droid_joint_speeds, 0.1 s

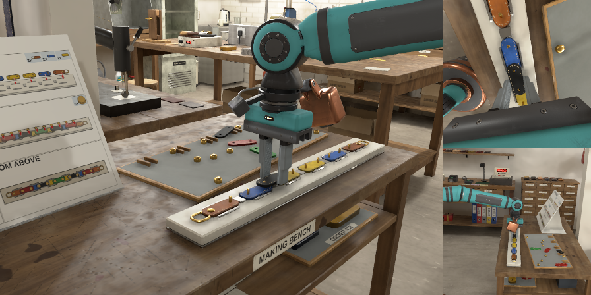R joints 0 6 97 0 77 109, 717 2 42, 0 0 -100, 95 -32 0, 27. Camera 512 704 333, 38 -87 -32, -91 -41 2

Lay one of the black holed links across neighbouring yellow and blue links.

[0.00, 0.00, 0.01, 0.00, -0.01, 0.00, 0.80]
